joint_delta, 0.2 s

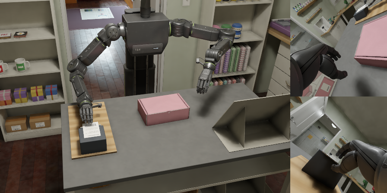R joints 10 51 -19 86 85 15 -34, 620 -405 90, 85 1 -53, 53 1 85, 28, tips 13 20 104, 18 60 105, 4 60 106, -11 60 102, -23 62 92. L joints 81 63 -84 110 78 -42 10, 547 192 164, 13 -12 -98, -76 62 -18, 44, tips 13 -11 104, 18 -67 105, 4 -67 105, -11 -68 102, -23 -70 92. Torso joints 752. Base. Camera 1842 -432 975, -83 20 -52, 23 97 1

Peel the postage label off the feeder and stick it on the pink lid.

R500500500500500500500494t500504500i500497500m500495499r500496500l500496500 L500500500500500500500501t501501500i500500499r500501500l500500500 B500500500
